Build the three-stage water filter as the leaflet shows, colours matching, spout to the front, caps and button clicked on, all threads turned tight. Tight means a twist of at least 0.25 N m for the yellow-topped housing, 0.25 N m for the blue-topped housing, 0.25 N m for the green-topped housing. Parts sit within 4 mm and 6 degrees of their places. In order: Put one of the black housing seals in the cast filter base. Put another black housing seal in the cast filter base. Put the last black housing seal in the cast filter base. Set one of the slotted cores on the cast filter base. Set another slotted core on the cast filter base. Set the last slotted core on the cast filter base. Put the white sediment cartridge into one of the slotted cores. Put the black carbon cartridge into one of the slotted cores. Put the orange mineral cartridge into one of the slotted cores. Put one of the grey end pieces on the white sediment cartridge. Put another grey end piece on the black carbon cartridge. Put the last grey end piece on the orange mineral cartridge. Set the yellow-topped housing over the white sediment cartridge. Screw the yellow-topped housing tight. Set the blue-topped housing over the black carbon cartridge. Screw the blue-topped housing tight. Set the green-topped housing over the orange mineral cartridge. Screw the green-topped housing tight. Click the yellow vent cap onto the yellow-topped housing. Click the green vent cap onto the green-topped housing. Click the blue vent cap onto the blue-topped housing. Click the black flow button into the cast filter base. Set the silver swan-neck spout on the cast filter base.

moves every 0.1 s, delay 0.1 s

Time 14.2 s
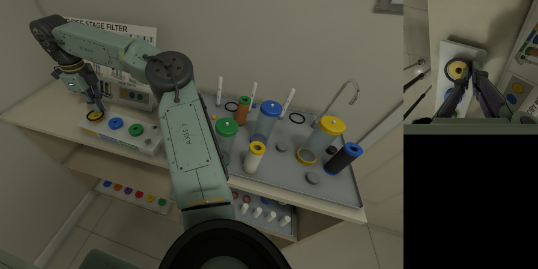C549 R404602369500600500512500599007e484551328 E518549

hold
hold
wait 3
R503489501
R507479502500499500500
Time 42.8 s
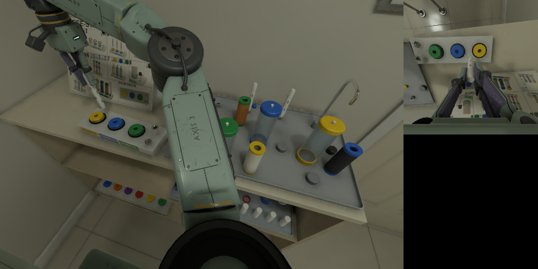C549 R411571364501600499408501539014e488539325 E518549

R482510497
R493508499
hold
R500500500
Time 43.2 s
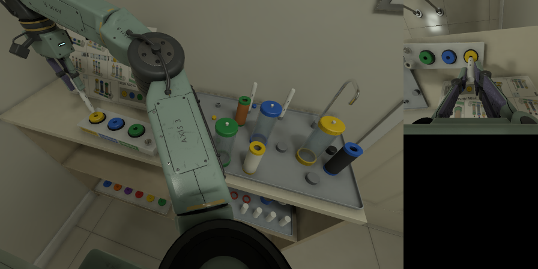C549 R404573363500600500408500539014e480541323 E518549

hold
R500501501
R500506501
R500512501
R501514501
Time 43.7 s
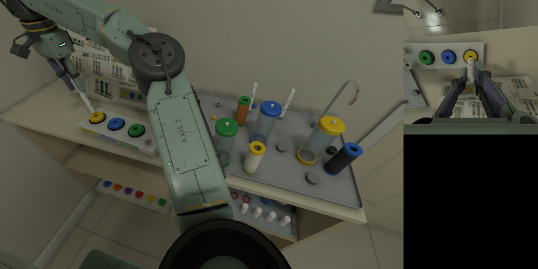C549 R404574363500600500408500539014e480541323 E518549

R501512500
R500511499
R500510500
R500507500
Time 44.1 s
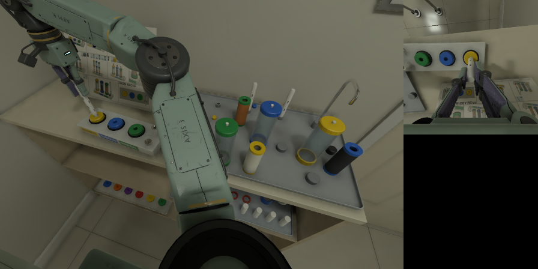C549 R404580363500600500408500539014e482543325 E518549

hold
R500501500
hold
R500501500499500500518
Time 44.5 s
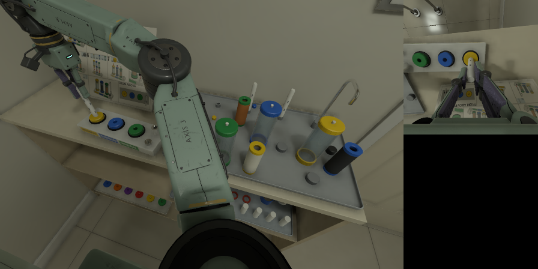C549 R404581363500600501408500539014e482544325 E518549

hold
hold
hold
hold
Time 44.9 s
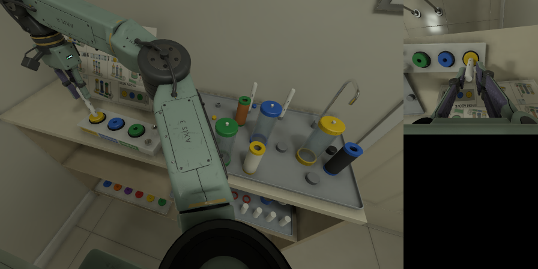C549 R404581363500600500408500539025e482544325 E518549

hold
hold
hold
R500487500
R501473500
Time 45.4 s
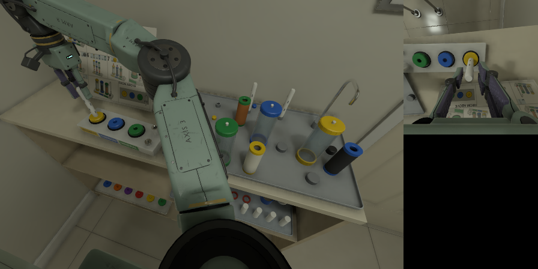C549 R404581363500600500408500539032e482544325 E518549

R502463500
R506463501
R519473503
R534486504
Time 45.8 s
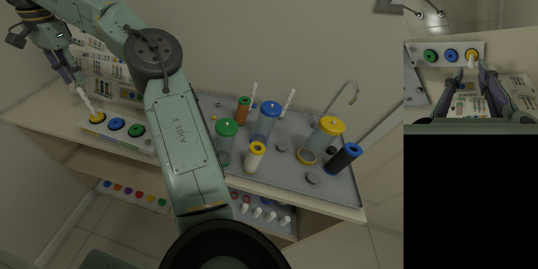C549 R406567363500600500408500539032e479539322 E518549

R552497507
R561501507
R567503508
R567503508500499500500
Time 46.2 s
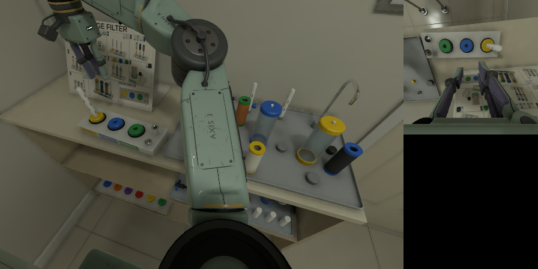C549 R427565366500600500408500539032e498536325 E518549

R568503508
R568503508
R568504508
R569504508
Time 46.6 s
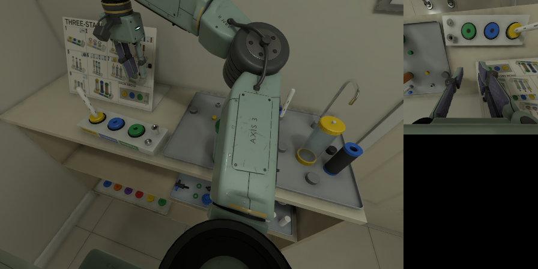C549 R454567369499600501407499538032e523537324 E518549

R567503508499499499500
R569504508
R567504508
R568504508e538504479
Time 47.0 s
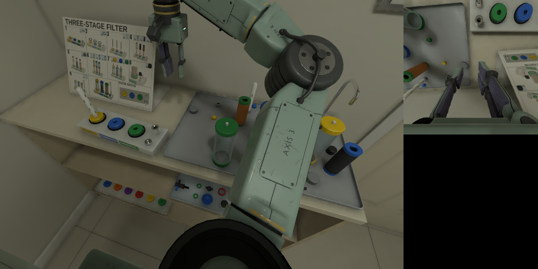C549 R482568373500600500407500537032e543540318 E518549

R567503508
R568503508
R566503508500499500500
R567503508e524500479
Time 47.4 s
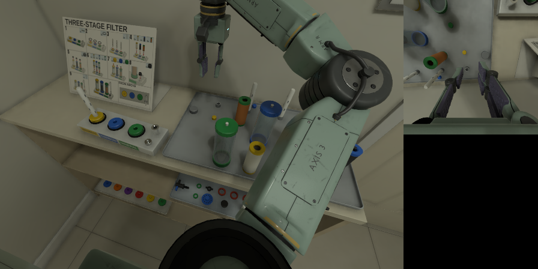C549 R510569376500600500407500537032e558542310 E518549

R568503508e520494478
R566503508e516496481
R556504506
R545507505
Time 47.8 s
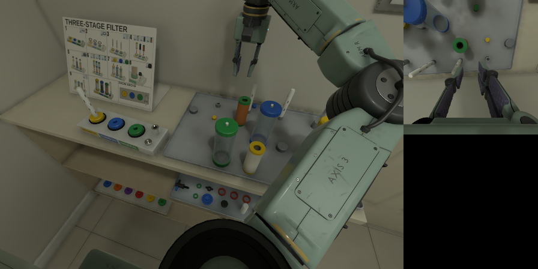C549 R537570379499600500407499536032e567542301 E518549

R527513503
R511518502
R502514501
hold
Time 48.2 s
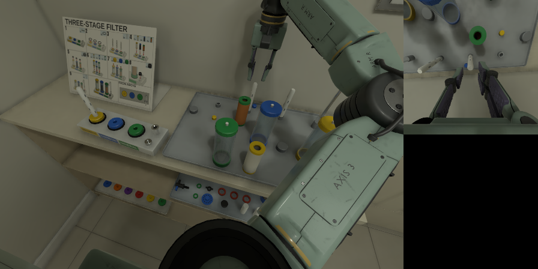C549 R547576380500600500407500536032e571545299 E518549

hold
hold
R500509500
R501518500
R501524500
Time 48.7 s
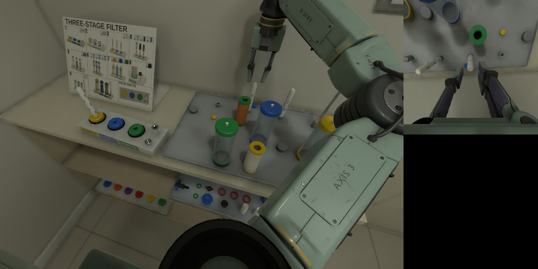C549 R546577381500600500407500536032e571546299 E518549

R501523500
R500518500
R500514500
hold
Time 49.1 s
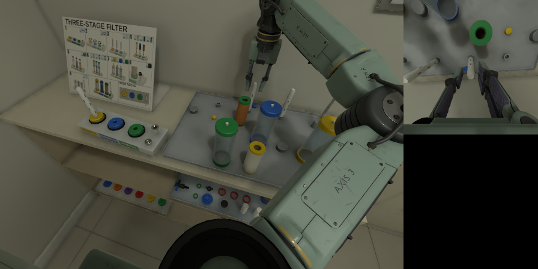C549 R547586380500600500407500536032e574551298 E518549

R500503500
hold
R500500500500499500476
hold
hold
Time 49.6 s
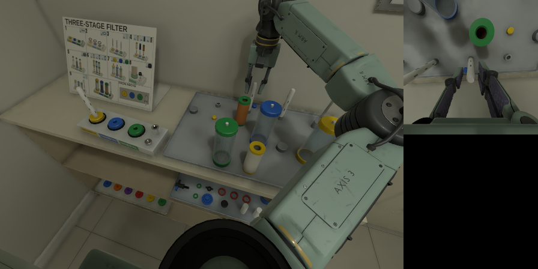C549 R547588381500600500407500536032e574552298 E518549

hold
hold
hold
hold
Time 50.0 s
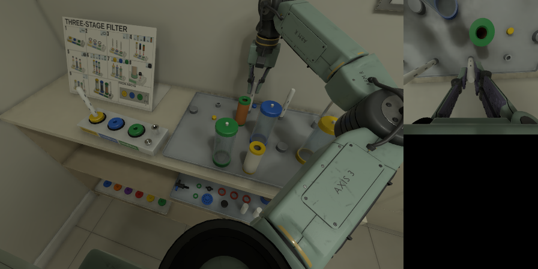C549 R547588381500600500406500535014e574552298 E518549

hold
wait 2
R500489500
R498479500
R489477498
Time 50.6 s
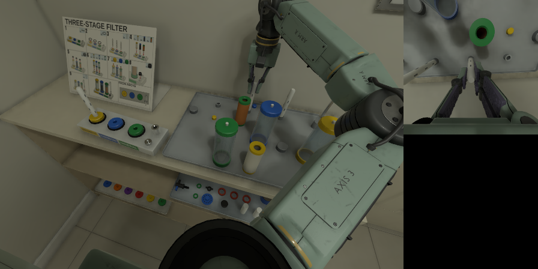C549 R547587381500600500407500535014e574551298 E518549

R477483495
R461489492
R448490490
R440492488
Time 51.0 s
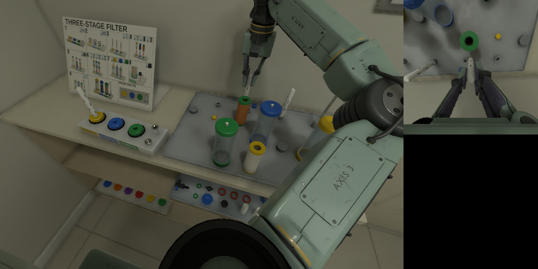C549 R538580379500600500407500536014e571547299 E518549

R436493487
R434494487
R434495487
R434495486
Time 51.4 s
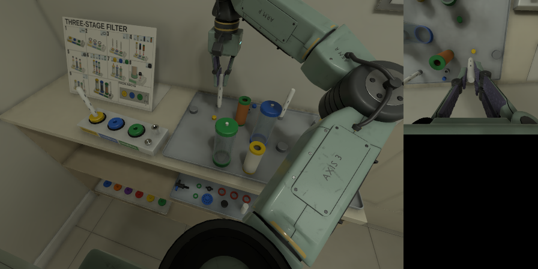C549 R513577374501600501407500536014e564543305 E518549

R435495486
R433494486
R435494487
R434494487
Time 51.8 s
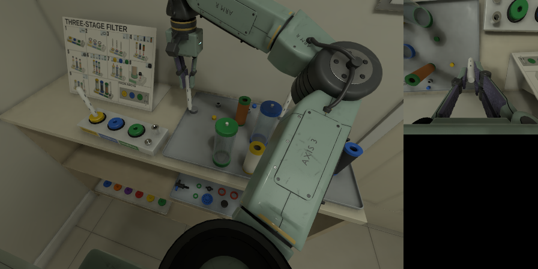C549 R486575368501600500407500536014e552539312 E518549

R435495487
R433494487
R434494487
R435495487
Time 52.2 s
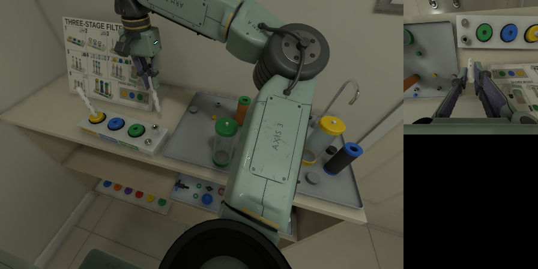C549 R458572362500600500407500536014e534536320 E518549

R436496487
R443498488
R453500490e460496502
R470505494
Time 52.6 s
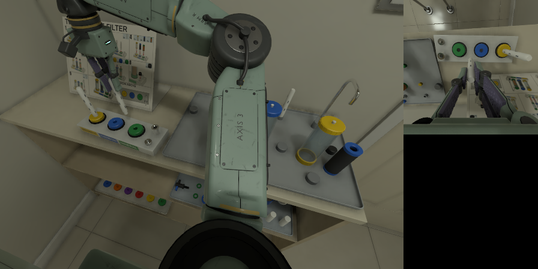C549 R435571357500600500406501535014e513534324 E518549

R483509497
R494508500
hold
R500501500
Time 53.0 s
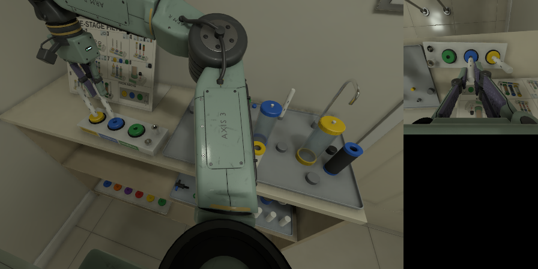C549 R424573355500600500407500535014e506534324 E518549

R500500500
R500501500
R500506500
R501512500
R501515500
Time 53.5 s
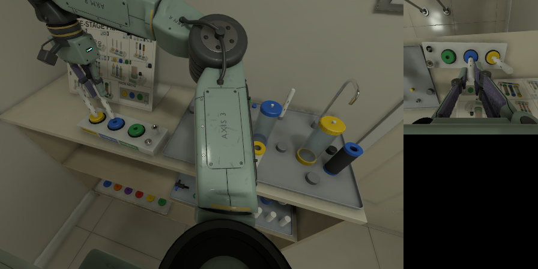C549 R424574355500600500406500535014e506535324 E518549

R500513500
R500512500
R500510500
R500507500
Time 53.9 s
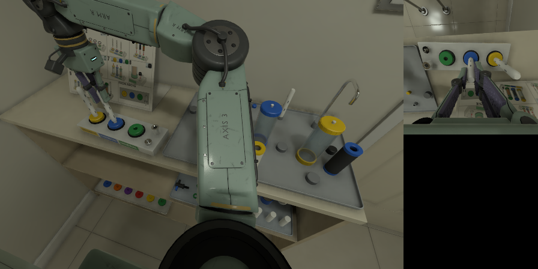C549 R424580355500600500406500535014e507537326 E518549

hold
hold
hold
R500501500499500500518
hold
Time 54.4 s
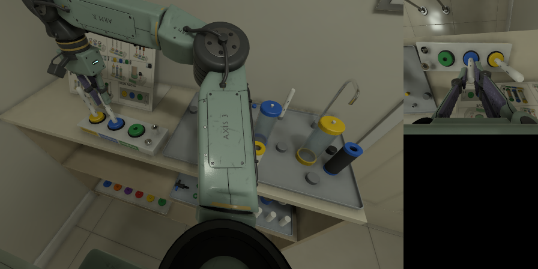C549 R424581355500600500406500535014e508538326 E518549

hold
hold
hold
hold
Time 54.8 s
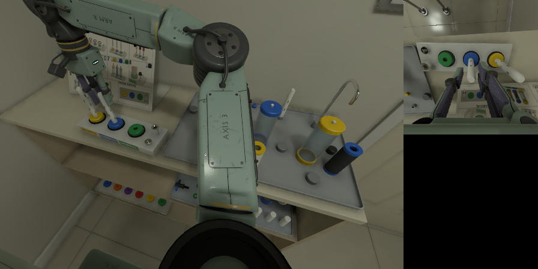C549 R424581355500600500406500535032e508538326 E518549

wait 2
R500485500
R500470501
R500456500
R503453500
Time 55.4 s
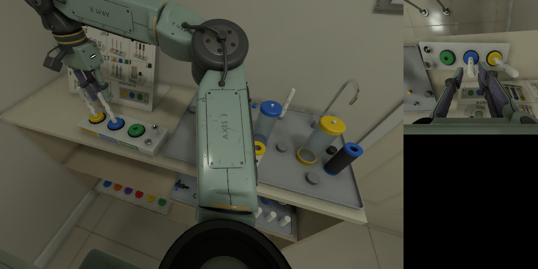C549 R424576355500600500407500536032e506536325 E518549

R513462501
R525475502501501500500
R544490505500502499500
R559498506500503500500
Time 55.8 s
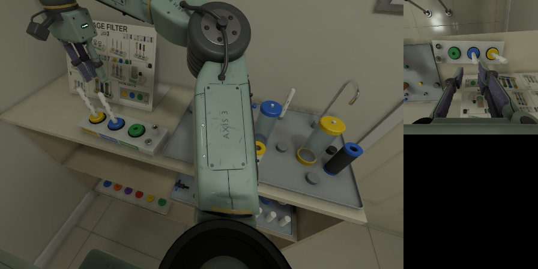C549 R429560356500600500407500536032e507530322 E518549

R567503507
R571504508500502500500
R571504508499503499500e555503483
R571504507499503499500
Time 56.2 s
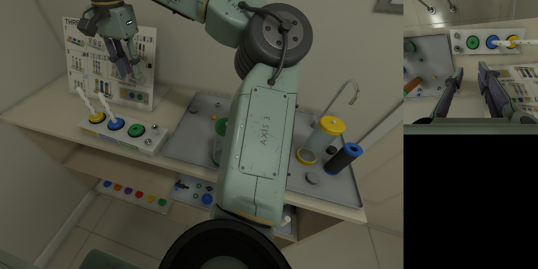C549 R454560358499600501408499539032e530530318 E518549

R572503507499503499500
R571503507
R570503508500503499500
R571504508500503499500
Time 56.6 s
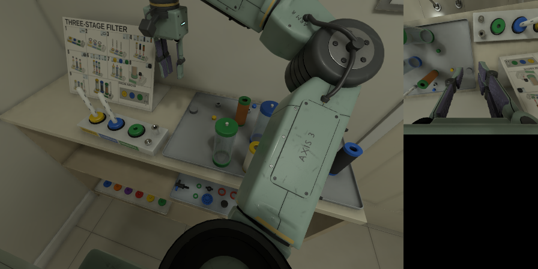C549 R483562361500600500409500542032e550533310 E518549

R571503507500503500500
R572503507499503500500
R572503507499503499500
R570504507500502499500
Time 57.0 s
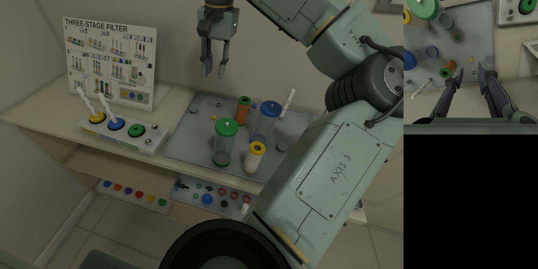C549 R513563364499600500411499546032e565538300 E518549

R571504508500503499500
R570503508500503499500
R569503507500503499500e511498483
R571503507e507491482
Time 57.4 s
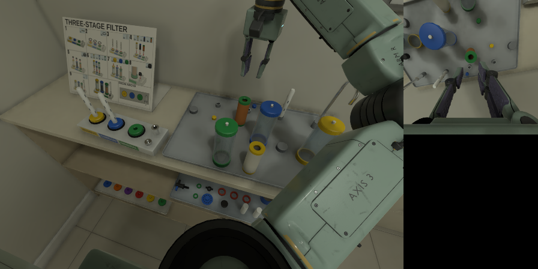C549 R541564368499600500413500550032e574542293 E518549

R566503507500502499500e503492488
R561505507500503499500e502499495
R544512506e504506498
R530520504501501499500e507511497
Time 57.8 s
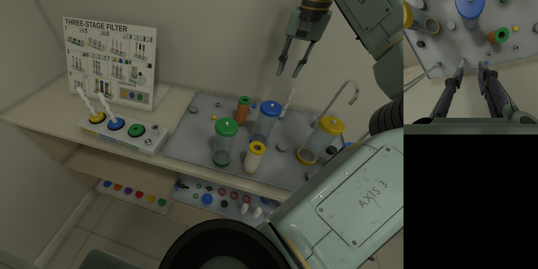C549 R568566370499600499415500552032e576540288 E518549

R514526503e509514496
R505527501
R500518501
hold
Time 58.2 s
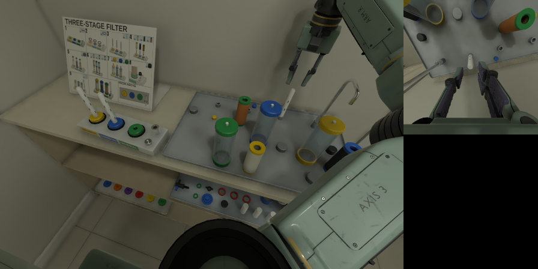C549 R576575371500600500415500553032e579545286 E518549

hold
hold
R500509500
R500518500
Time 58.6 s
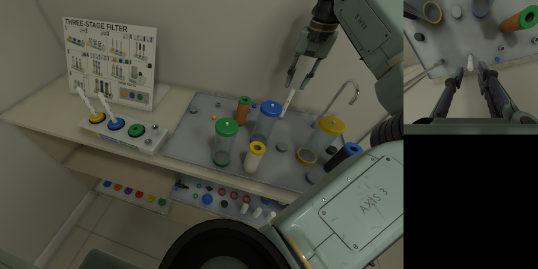C549 R576577371500600500415500553032e580546286 E518549

R501524500
R501523500
R500519500
R500514500
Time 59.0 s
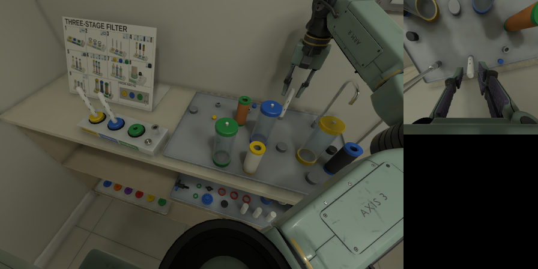C549 R577586371500600500415500553032e582550285 E518549

R500507500
hold
R500500500
R500500500500500500476
hold
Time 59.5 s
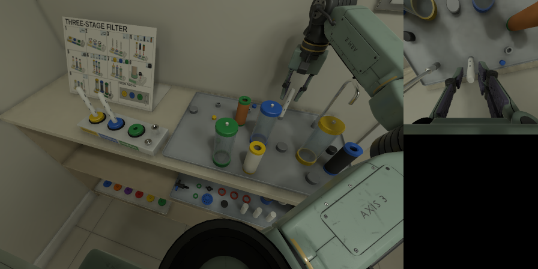C549 R577589371500600500415500553032e583552284 E518549

hold
hold
hold
hold
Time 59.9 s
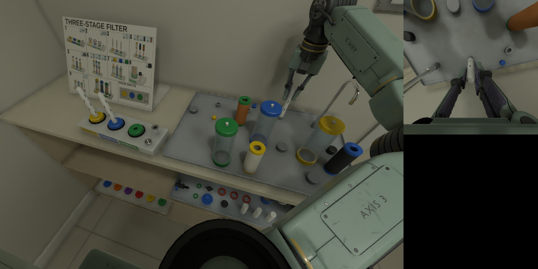C549 R577589371500600500415500553014e583552284 E518549

hold
hold
hold
hold
R500489500
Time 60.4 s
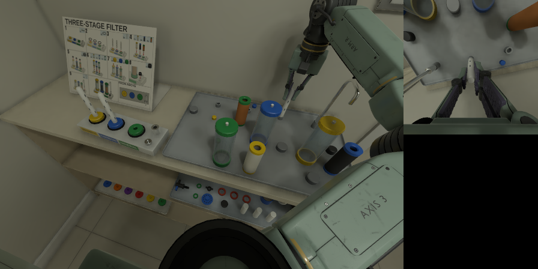C549 R577589371500600500415500553014e583552284 E518549

R498479500
R488477503
R476485505
R461490508
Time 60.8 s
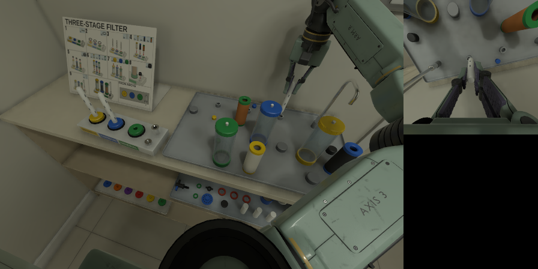C549 R574582372500600500415500553014e581549286 E518549

R450491509
R439492509500501500500
R434494508
R434495505
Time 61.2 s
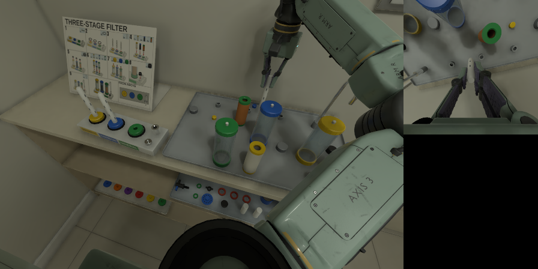C549 R552578375501600500416501554014e576545292 E518549

R434495502
R434495499
R432495497
R433495494
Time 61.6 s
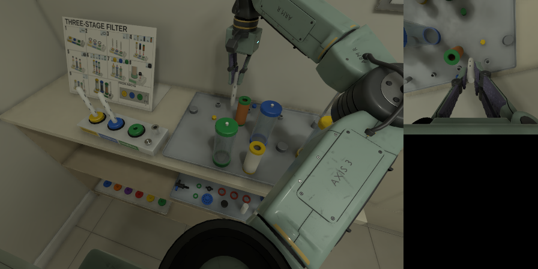C549 R525576376501600500416501554013e568543300 E518549

R433495491
R434495488500501501500
R434495485
R436495482
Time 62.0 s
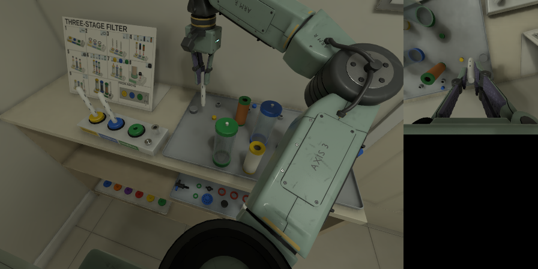C549 R498574372501600500416500555013e558539308 E518549

R436495479
R438495476
R439495474
R441495472e467497515
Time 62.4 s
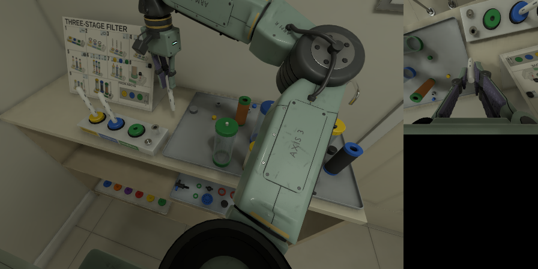C549 R472572363501600500416500555013e546535314 E518549

R441495470e465500516
R448498471e468500513
R459501476500501500500
R474506484
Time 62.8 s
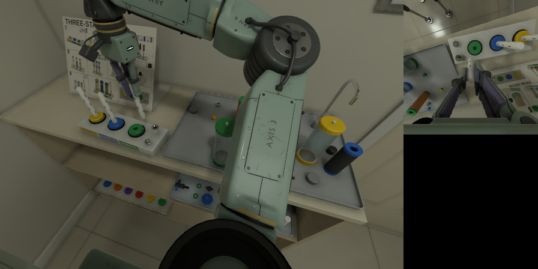C549 R449571351501600500416500555013e532534320 E518549

R486510491
R495508496
hold
hold
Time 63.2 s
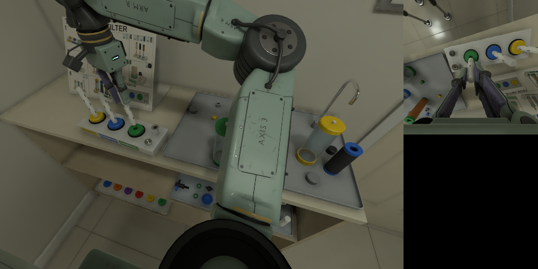C549 R444574347500600500417500556013e527534321 E518549

R500506500
R500512500
R500515500
R500513500
R500511500
